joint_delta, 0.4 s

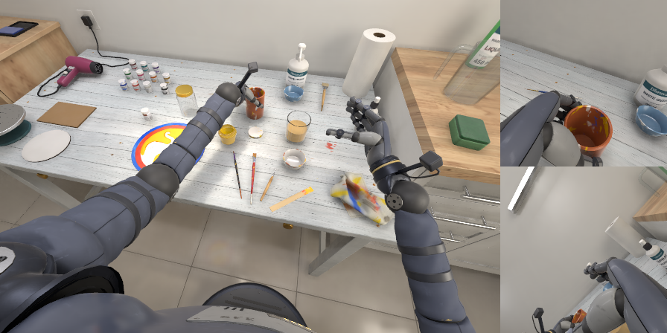R joints 5 23 -12 118 42 -18 72, 558 -119 232, 43 90 7, 89 -43 12, 96, tips 15 -12 123, 21 106 124, 4 106 125, -13 107 122, -28 104 102. L joints 47 9 -27 59 9 -47 78, 792 141 73, 45 -53 -72, -77 -64 0, 70, tips 15 -4 125, 21 -91 126, 4 -88 125, -13 -86 122, -26 -85 110. Torso joints 637. Camera 122 15 579, 57 12 -81, 21 -98 0

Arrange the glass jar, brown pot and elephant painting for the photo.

L500500500500500500500480t501473497i500515500m500510499r500503500l499500499
